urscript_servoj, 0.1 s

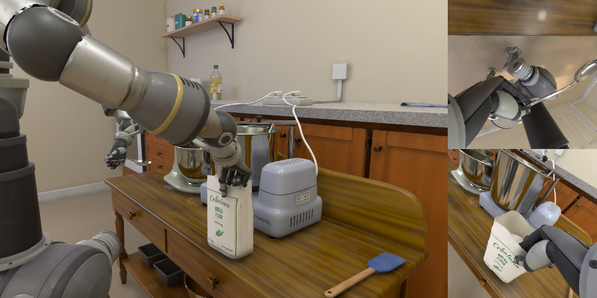R joints 65 11 -88 55 94 -35 -28, 579 71 170, -20 12 -97, 50 87 0, 0, tips 13 33 104, 20 45 105, 5 42 104, -8 34 49, -18 34 44. L joints -42 65 -8 94 -50 54 -140, 159 308 187, -5 -100 0, 0 0 100, 0, tips 13 -34 104, 22 -43 105, 6 -44 104, -9 -36 47, -18 -36 43. Torso joints 250. Camera 661 -622 408, -12 98 -18, 99 12 -1
servoj([1.1285, 0.1919, -1.5344, 0.9524, 1.6434, -0.6153, -0.4815]) # right
rq_move(255) # right
set_thumb([0.013, 0.033, 0.104]) # right
set_index([0.020, 0.045, 0.105]) # right
set_middle([0.005, 0.042, 0.104]) # right
set_ring([-0.008, 0.034, 0.049]) # right
set_little([-0.018, 0.034, 0.044]) # right
servoj([-0.7402, 1.1293, -0.1448, 1.6351, -0.8786, 0.9485, -2.4399]) # left
rq_move(255) # left
set_thumb([0.013, -0.034, 0.104]) # left
set_index([0.022, -0.043, 0.105]) # left
set_middle([0.006, -0.044, 0.104]) # left
set_ring([-0.009, -0.036, 0.047]) # left
set_little([-0.018, -0.036, 0.043]) # left
set_torso([0.250])

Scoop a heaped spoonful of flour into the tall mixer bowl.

servoj([1.1641, 0.1921, -1.5895, 1.0297, 1.5471, -0.5995, -0.4448]) # right
set_thumb([0.015, 0.048, 0.097]) # right
set_index([0.018, 0.036, 0.102]) # right
set_middle([0.004, 0.037, 0.101]) # right
set_ring([-0.008, 0.035, 0.048]) # right
set_little([-0.018, 0.035, 0.043]) # right
servoj([-0.7414, 1.1286, -0.1442, 1.6353, -0.8783, 0.9481, -2.4418]) # left
set_thumb([0.016, -0.056, 0.093]) # left
set_index([0.016, -0.029, 0.099]) # left
set_middle([0.005, -0.039, 0.102]) # left
set_ring([-0.009, -0.035, 0.047]) # left
set_little([-0.018, -0.035, 0.043]) # left
